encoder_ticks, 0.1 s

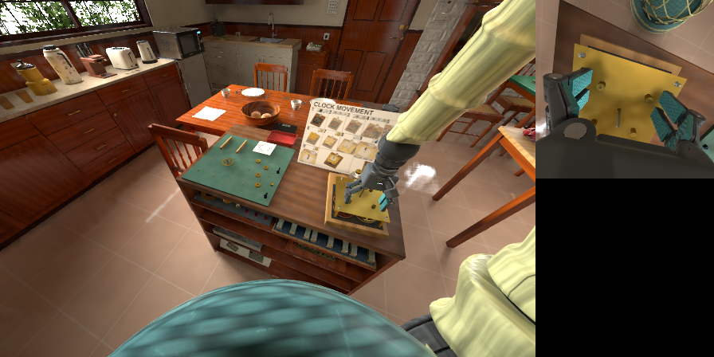R joints 160 9 -20 137 -5 -22 5, 468 -384 107, -2 0 -100, 39 92 0, 102. Torso joints 606. Base. Camera 131 -10 606, 70 -8 -71, -11 -99 0
3873,2154,1820,3610,1995,1797,2108,102,606,0,0,2048

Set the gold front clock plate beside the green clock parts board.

3861,2159,1821,3613,1995,1818,2107,102,606,0,0,2048
